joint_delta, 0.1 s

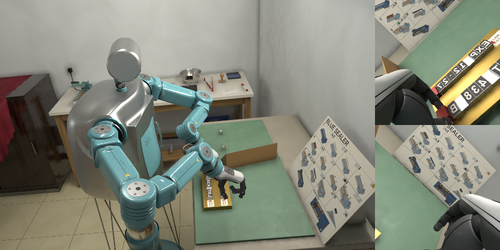R joints 86 58 -91 126 47 -69 68, 468 -207 144, 1 0 -100, 99 13 1, 23, tips 15 20 124, 15 73 125, 6 43 74. L joints 68 23 -93 125 34 -103 107, 352 49 53, -14 -2 -99, -98 -15 14, 7, tips 16 -31 123, 17 -62 125, 7 -45 63. Torso joints 354. Base. Camera 498 -1062 912, -17 86 -48, 99 14 -10

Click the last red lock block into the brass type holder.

R500500500499500500499501t500500500i500500500m500500500 L497492477508456484516493t501483494i502516494m500500501 B500500500
